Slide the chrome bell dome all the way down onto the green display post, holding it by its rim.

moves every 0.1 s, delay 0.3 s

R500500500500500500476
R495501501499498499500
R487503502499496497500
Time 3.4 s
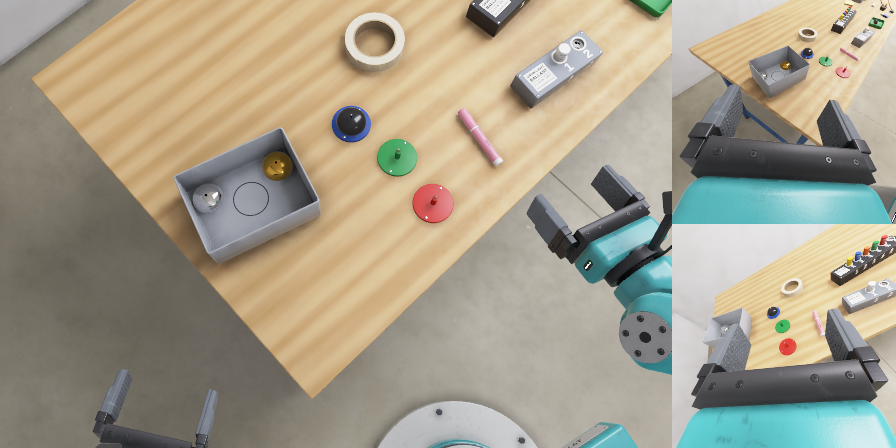C574 R571671309453524585588517544094 L450675247515529595597511481094

R476505503498492495500
R465507504496488493500
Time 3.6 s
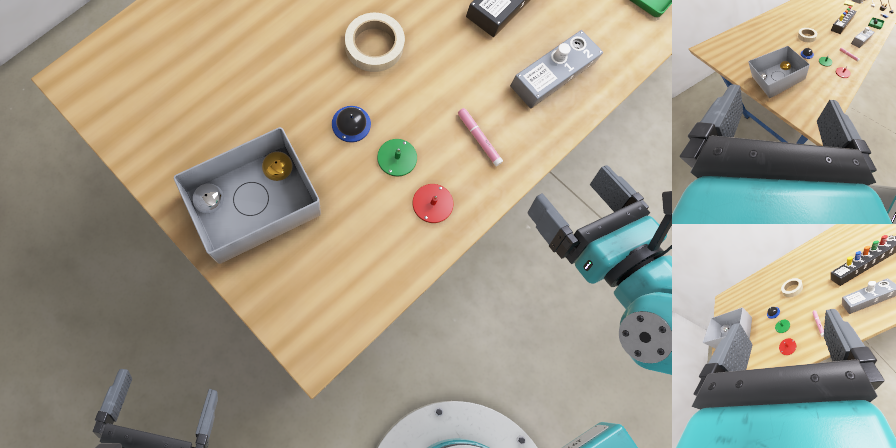C574 R571671309453524585588517544086 L450675247515529595597511481094

R460508505496486492500
R457509505496485492500
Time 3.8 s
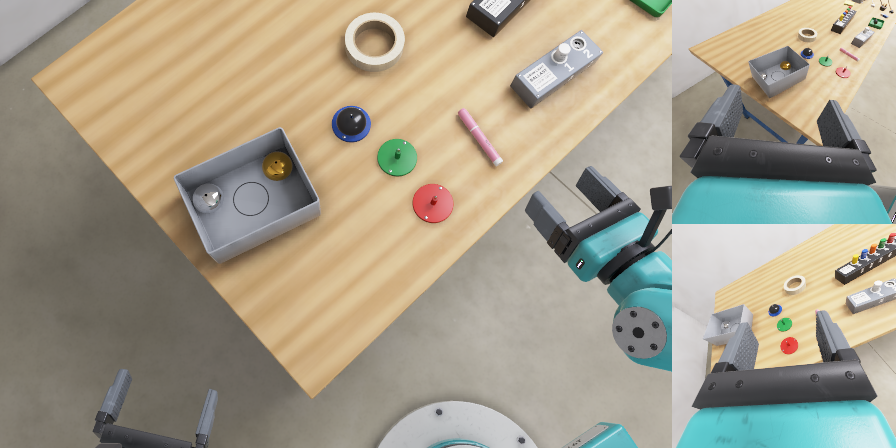C574 R567672310450526583587515548070 L450675247515529595597511481094

R456510505496484492500
R456511505497484491500
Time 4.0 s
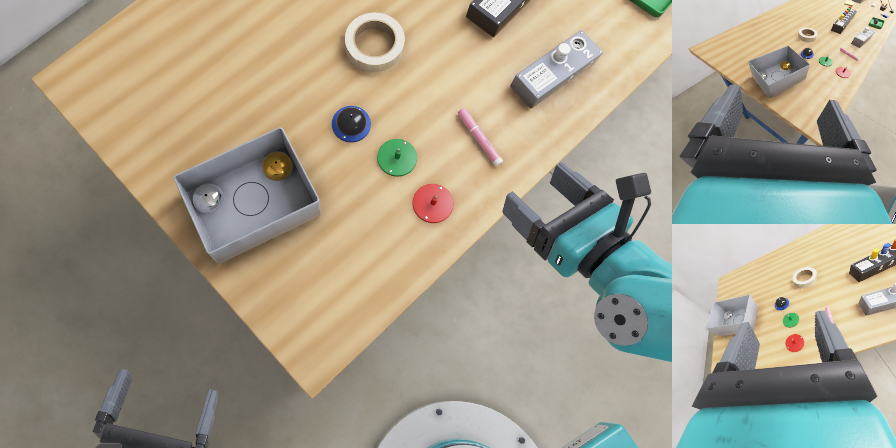C574 R558673310444532576582511556070 L450675247515529595597511481094

R456511506497484491500
R456511506498484492500
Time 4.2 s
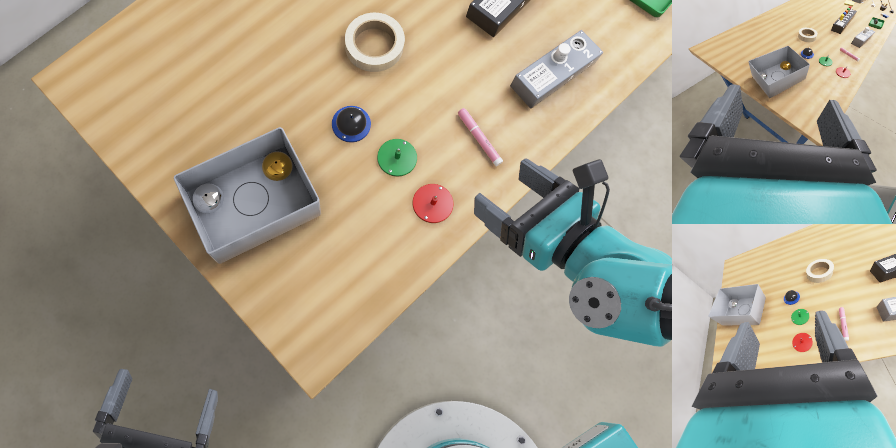C574 R548675311438538569576508565070 L450675247515529595598511481094

R456511505498483492500
R456511505498483492500
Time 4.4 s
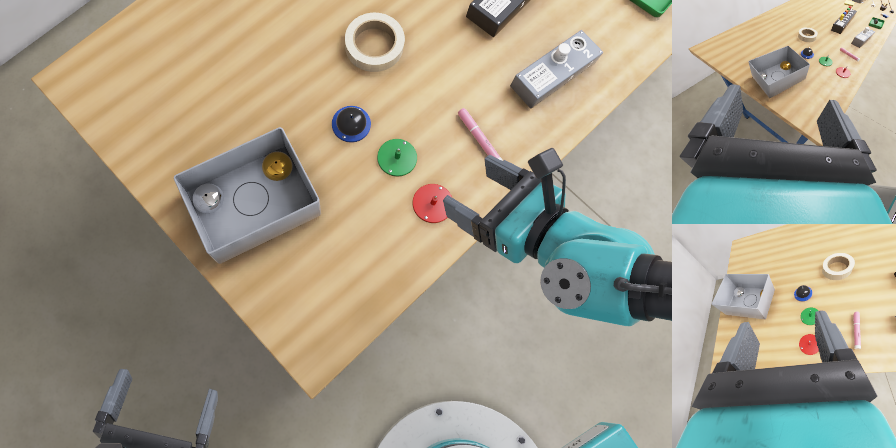C574 R539678312433544560568504573070 L450675247515529595598511481094

R456512505498483493500
R456513505499483493500
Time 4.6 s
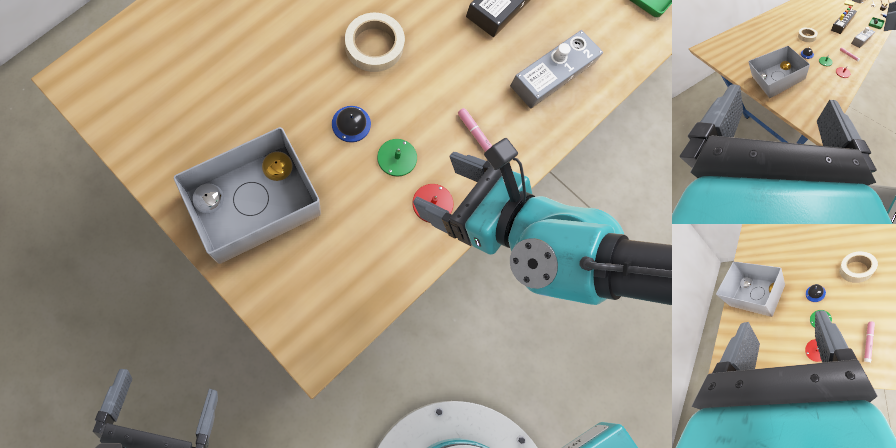C574 R529680313429549551559501581070 L450675247515529595598511481094

R456512505500483493500
R456512505500483494500
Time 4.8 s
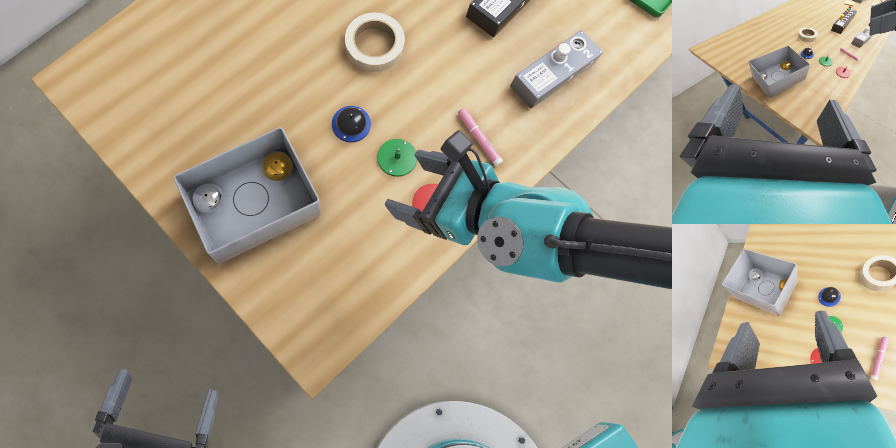C574 R519683314426554541548499588070 L450675247515529595598511481094

R456513505500483494500
R455514505500483494500
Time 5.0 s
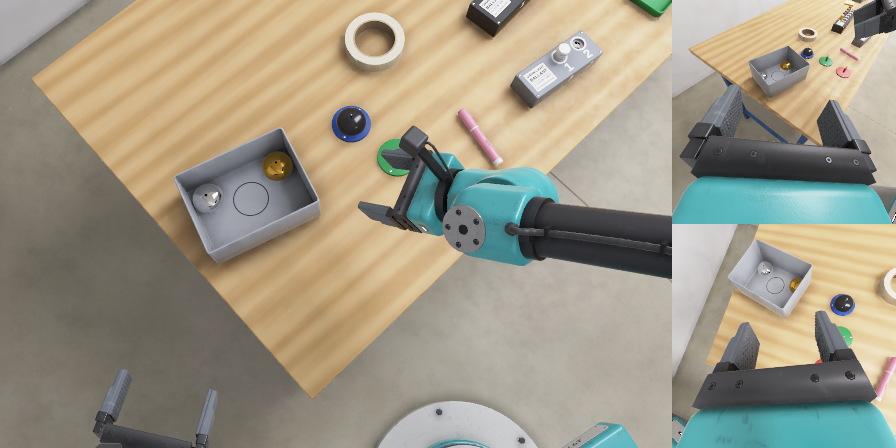C574 R507687316425559528533497594070 L450675247515529595598511481094

R456515505500483495500
R457517506501483495500
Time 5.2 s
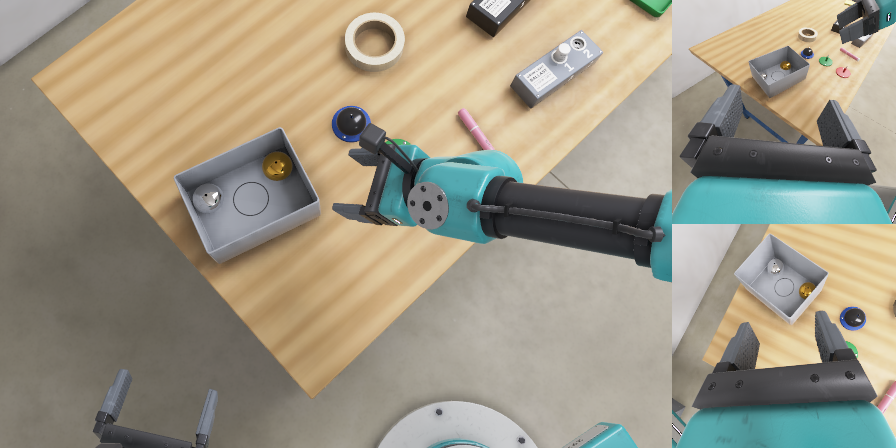C574 R500689316424562521523496597070 L450675247515529595598511481094

R457519506502483495500
R457520505502483495500
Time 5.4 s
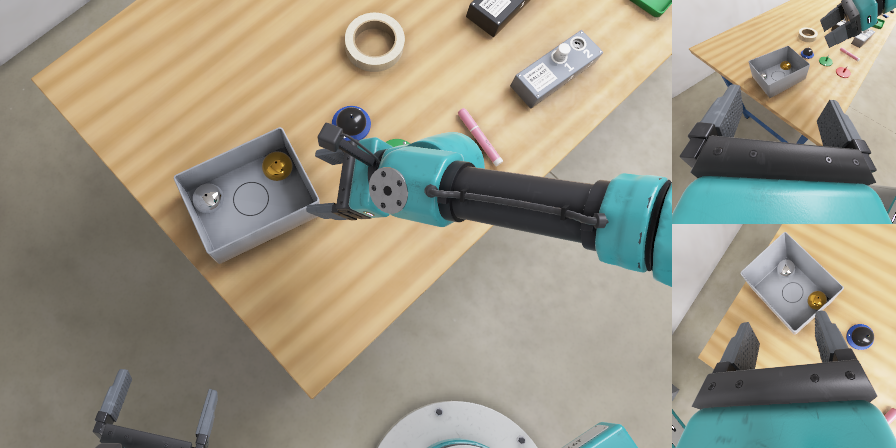C574 R490692317425566511510495599070 L450675247515529595598511481094

R458522506502483496500
R458523505502483497500
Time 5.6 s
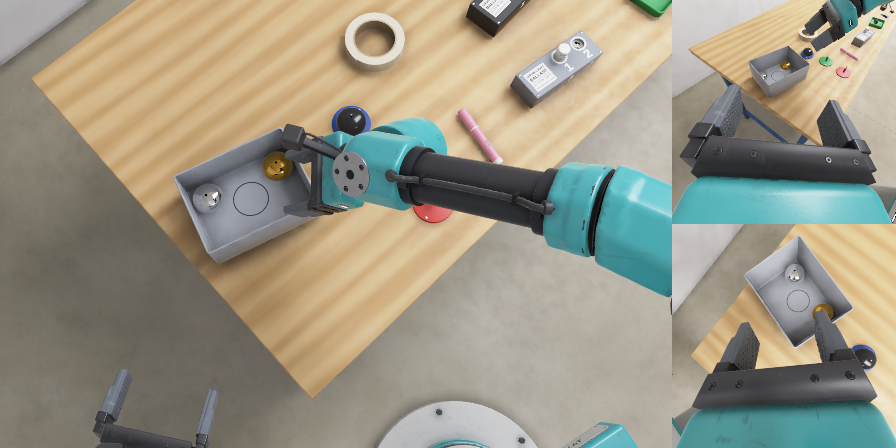C574 R480696318427569501496494600070 L450675247515529595598511481094

R459525505503484497500
R462526505503485497500
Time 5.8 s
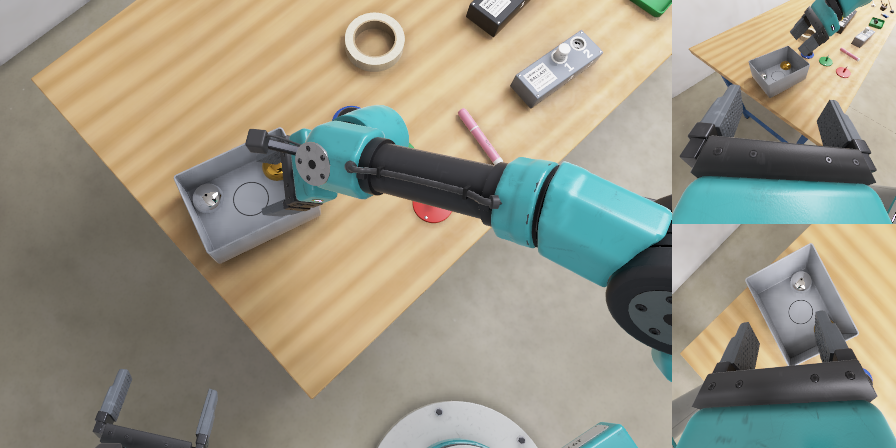C574 R470701319430571493483493598070 L450675247515529595598511481094

R470524504502487498500
R480518503502491499500
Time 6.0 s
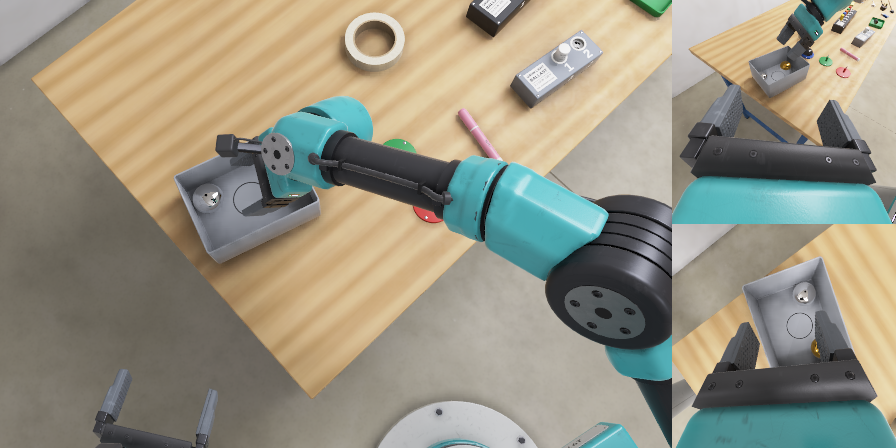C574 R461706320434573485470492595070 L450675247515529595598511481094

R489510502502495500500
hold
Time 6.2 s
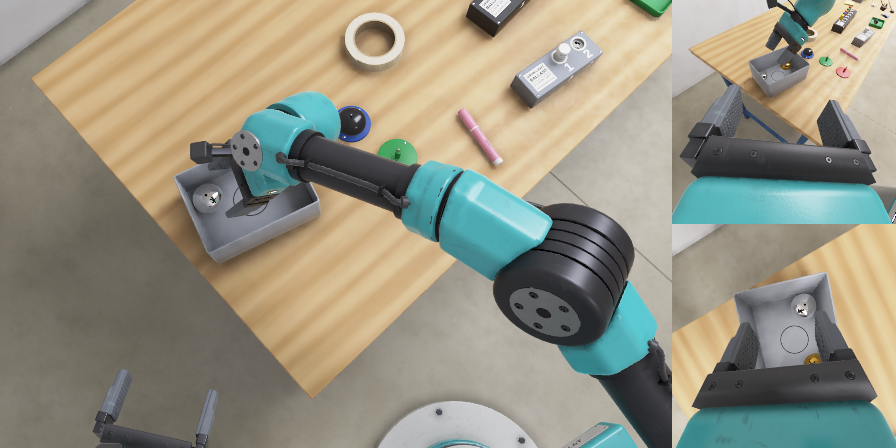C574 R452713321438576478457491590070 L450675247515529595598511481094

R499501500500500500500
R500500500
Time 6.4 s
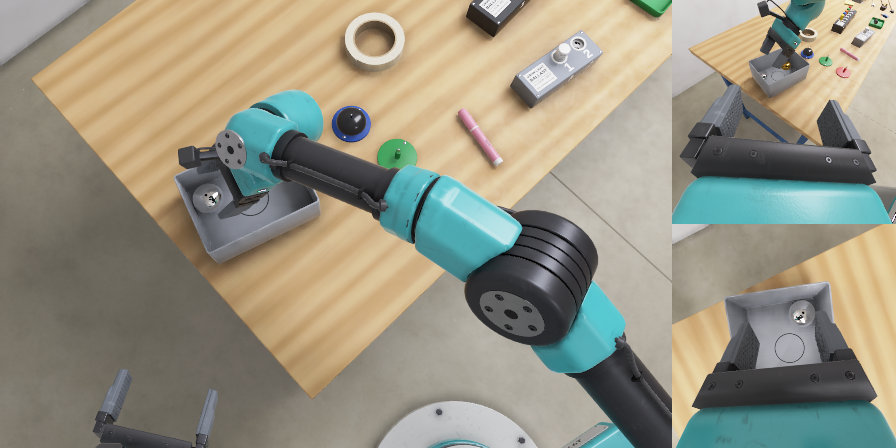C574 R450715322439576477453490588070 L450675247515529595597511481094

hold
hold
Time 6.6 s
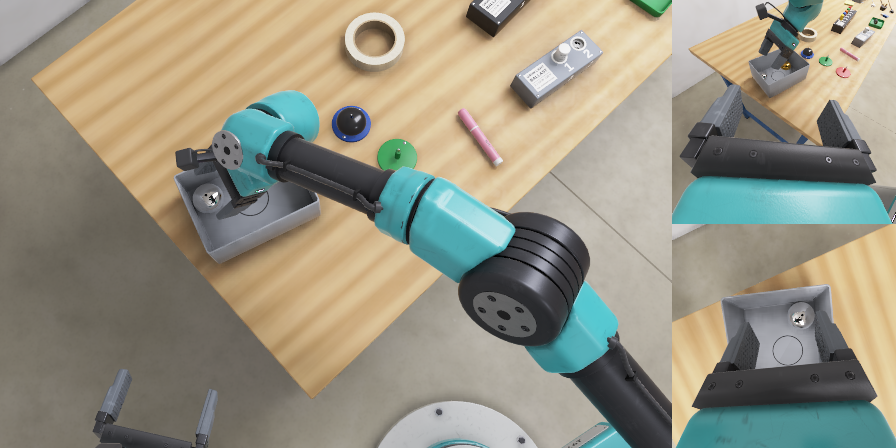C574 R449716322440576477452489587070 L450675247515529595597511481094

R500501500
R496507500
R492515499
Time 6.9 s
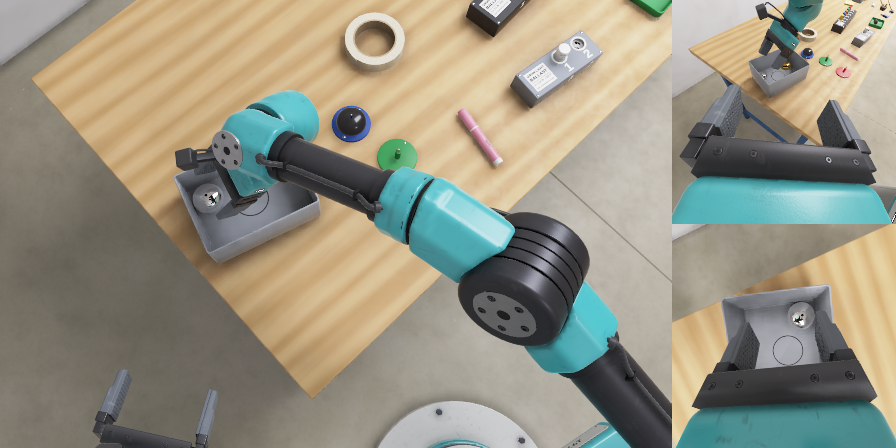C574 R449716322440576476453489587070 L450675247515529595597511481094

R488525499
R485530499
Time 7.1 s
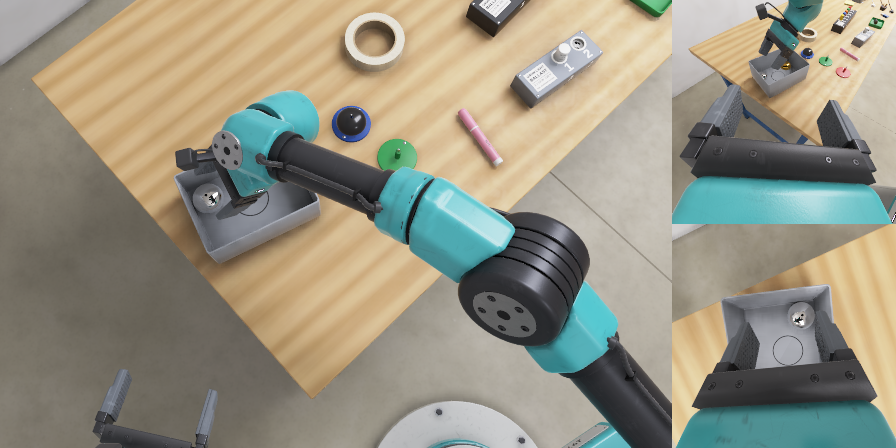C574 R449716322440576477453489587070 L450675247515529595597511481094

R485530499
R487525500
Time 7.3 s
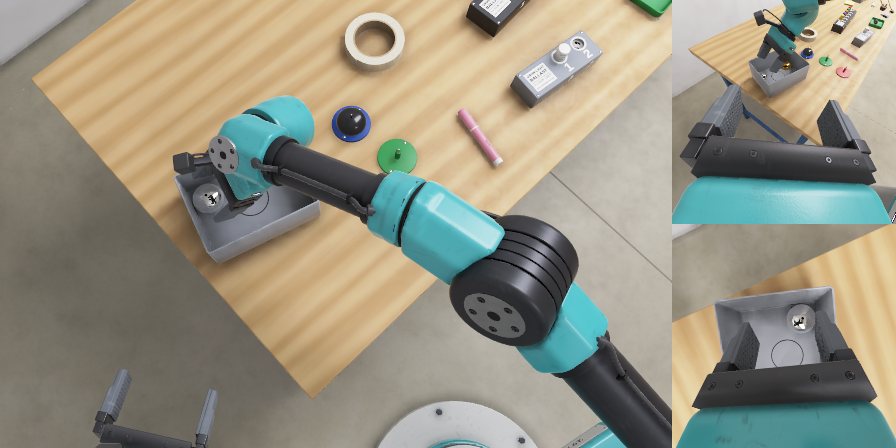C574 R447720321440576476453489587070 L450675247515529595597511481094

R492518501
R497512501
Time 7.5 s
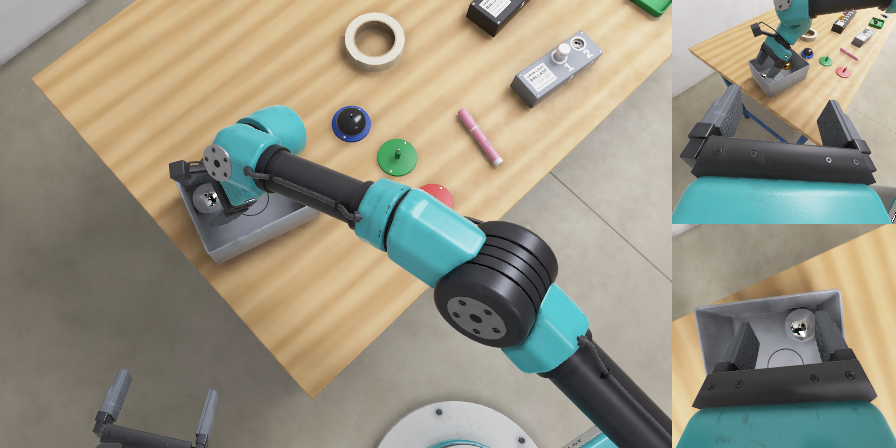C574 R443728321440576476453490587070 L450675247515529595597511481094

R500506500
hold
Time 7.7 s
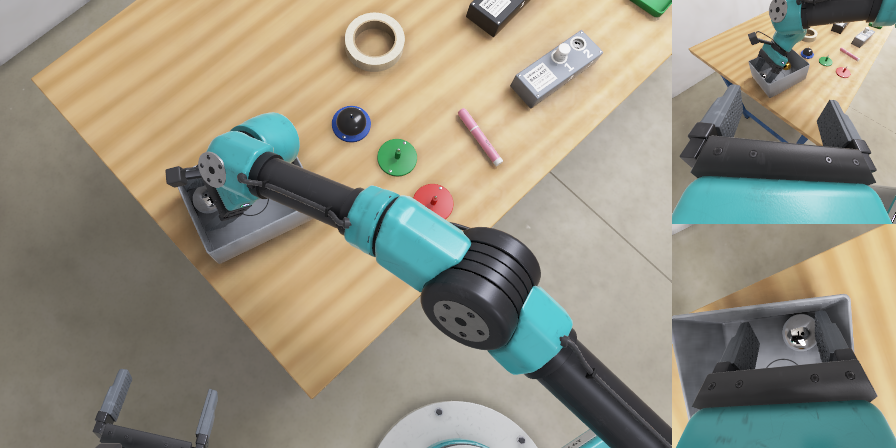C574 R441733321440576476452490587070 L450675247515529595597511481094

hold
hold
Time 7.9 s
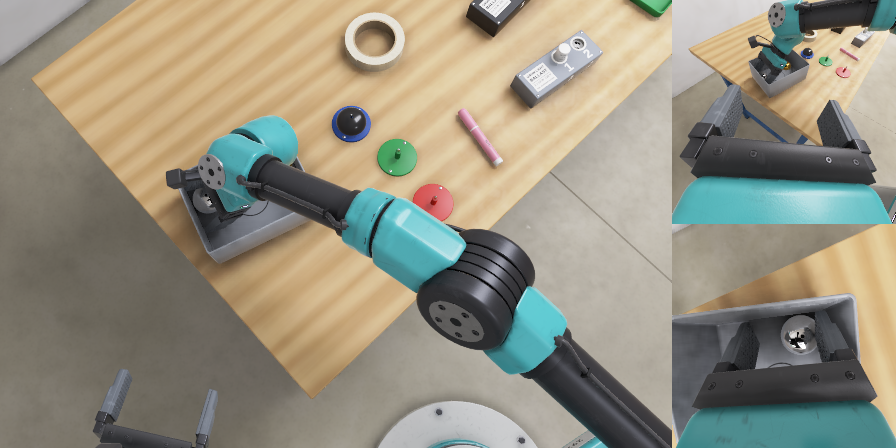C574 R440734321439576477453489587070 L450675247515529595597511481094

hold
R502501497
R504500495
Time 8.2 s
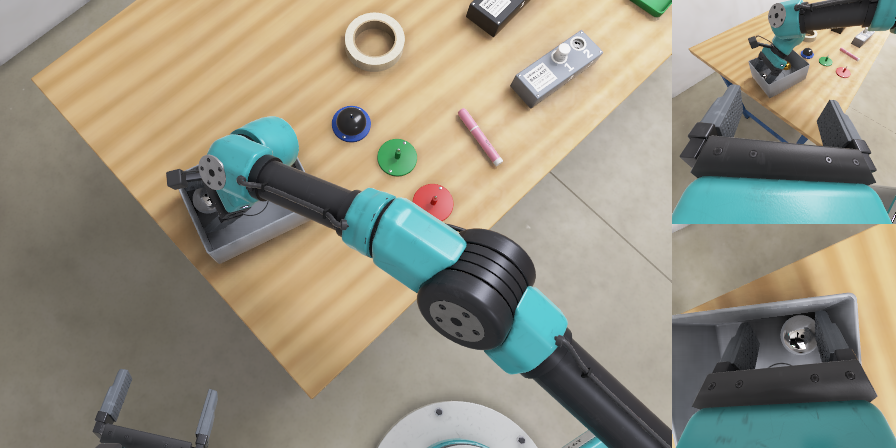C574 R440734321439576477453489587070 L450675247515529595597511481094

R506500493
R508500493
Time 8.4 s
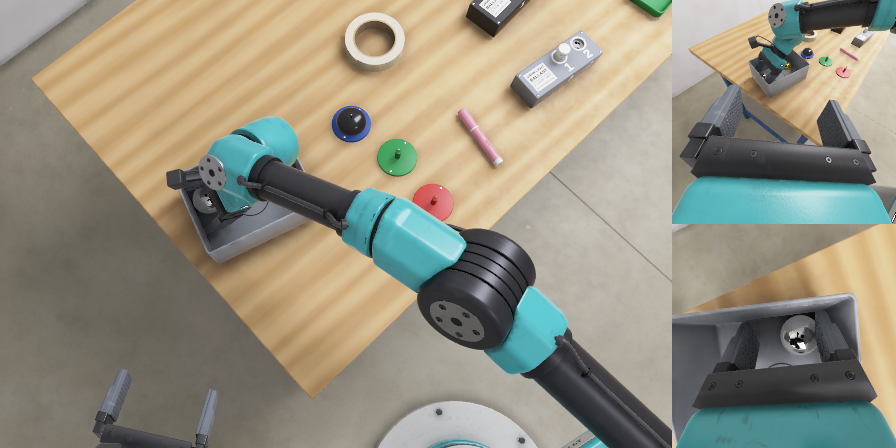C574 R440735321439576477453489587070 L450675247515529595597511481094

R508500493
R507500493
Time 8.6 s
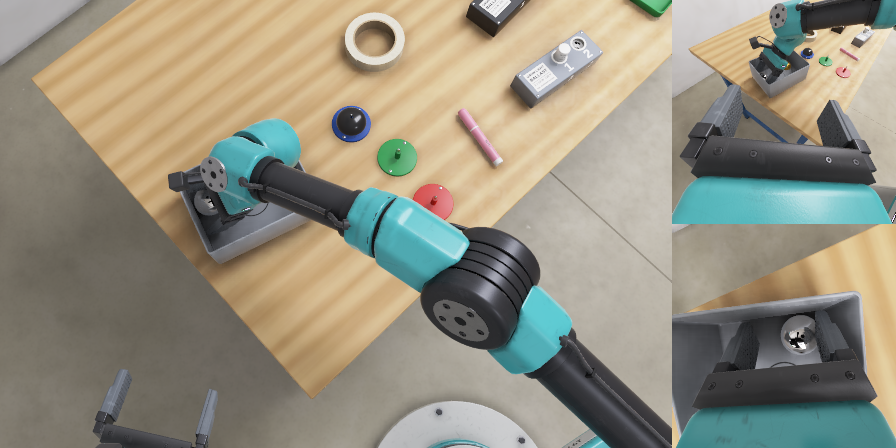C574 R441734320439576477453489587070 L450675247515529595597511481094

R507500493
R506501494
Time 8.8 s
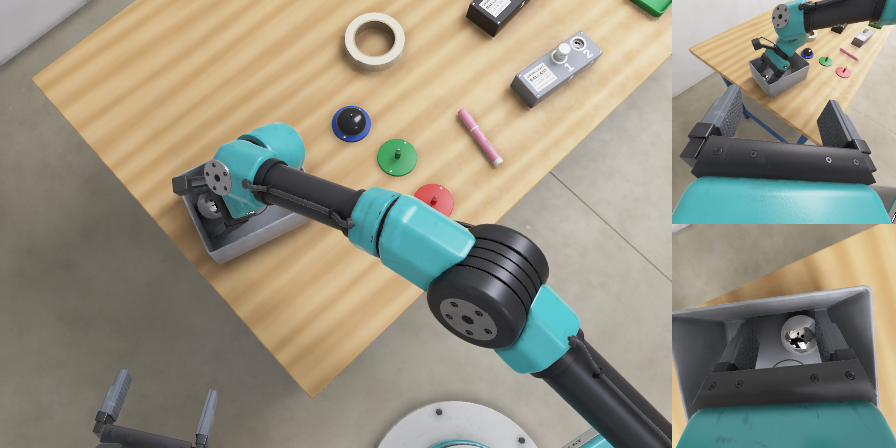C574 R443734319439576477453489587070 L450675247515529595597511481094

R504500496
hold
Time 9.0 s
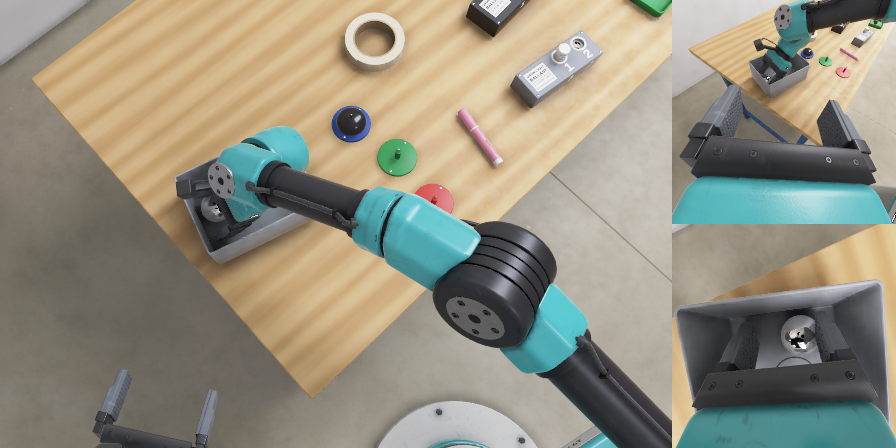C574 R445734317439576477453489587070 L450675247515529595597511481094

hold
hold
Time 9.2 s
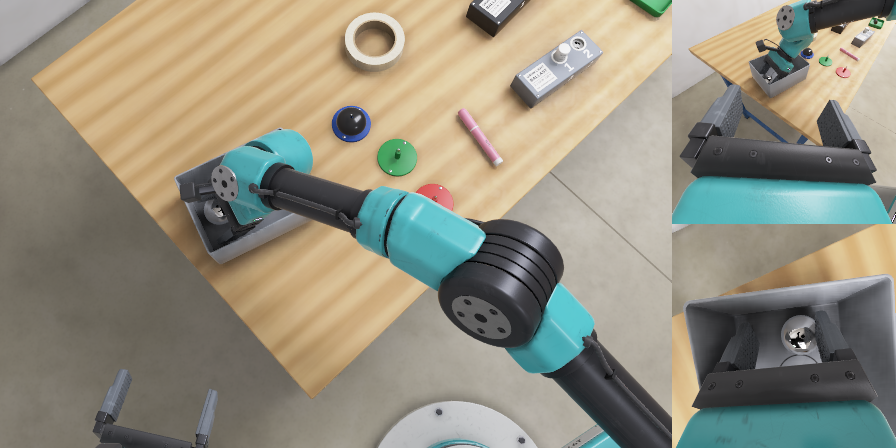C574 R446734316439576477453489587070 L450675247515529595597511481094

hold
R497500505497500498500
R494500510494500497500
R493502511494500497500
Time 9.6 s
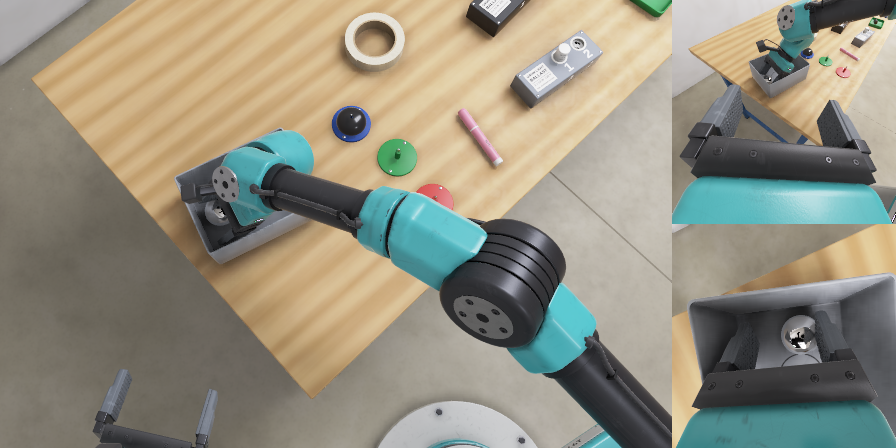C574 R446734316439576477453489587070 L450675247515529595597511481094

R494504509495500498500
R497508505497500499500
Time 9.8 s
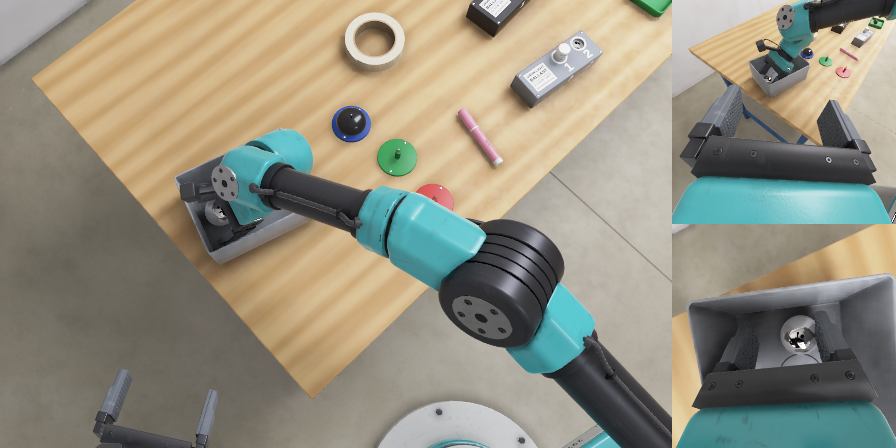C574 R446734317440576475453491588070 L450675247515529595597511481094

R499509502
R500506501
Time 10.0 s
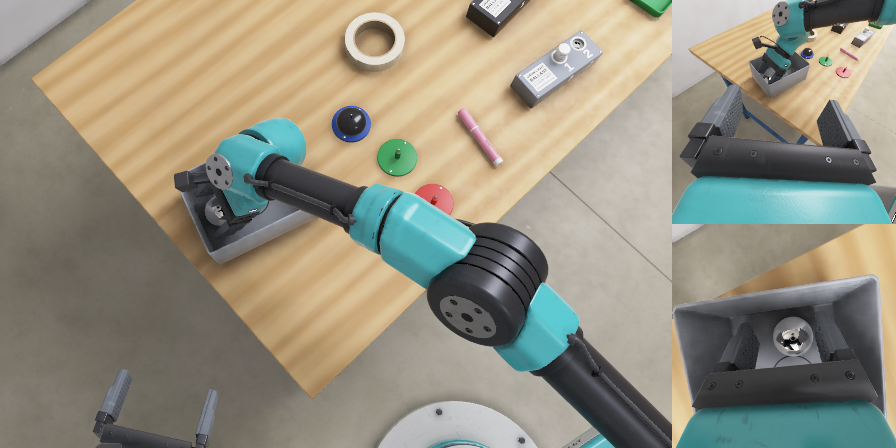C574 R444734319442577472452497588070 L450675247515529595597511481094

hold
R500501500
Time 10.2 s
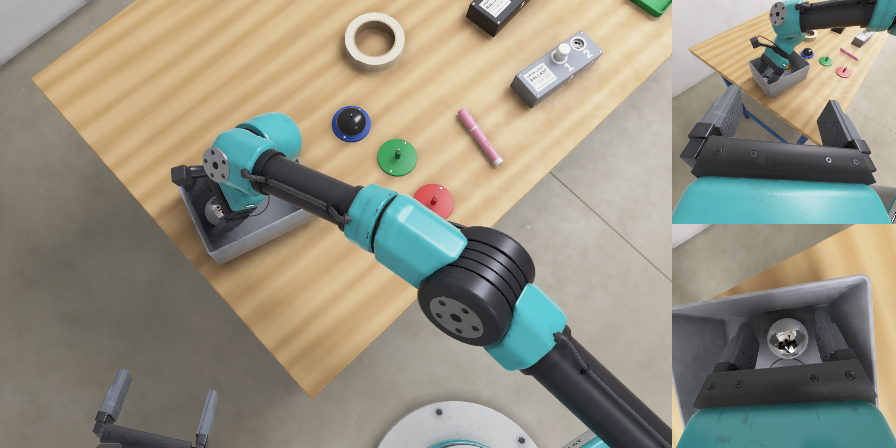C574 R443736320443577470452500588070 L450675247515529595597511481094

hold
hold
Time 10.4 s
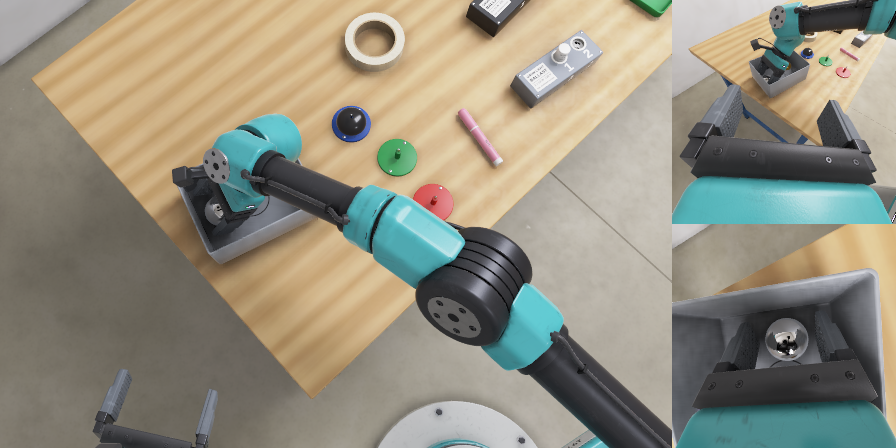C574 R443737320443576470452500588070 L450675247515529595597511481094

R500501500500500500460
R500501500500500500460
R500501500500500500460
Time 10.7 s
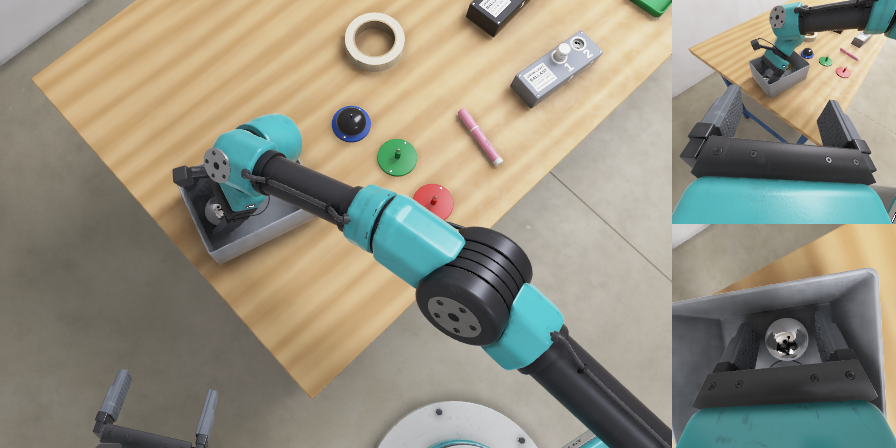C574 R443737320443576469452500588070 L450675247515529595597511481094

R500501500500500500460
R500501500500500500490
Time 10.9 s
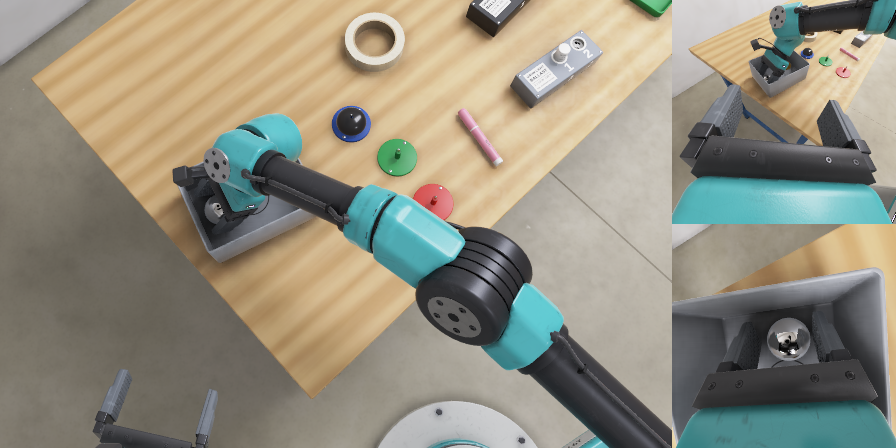C574 R443737320443576469452500588056 L450675247515529595597511481094

R500501500500500500490
R500496500500500500490
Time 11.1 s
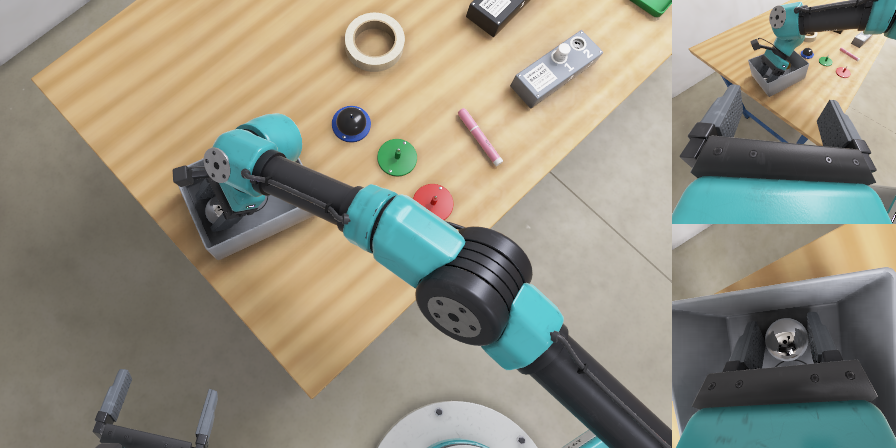C574 R443738320443576469452500588054 L450675247515529595597511481094

R500487500
R499474500
R500463500
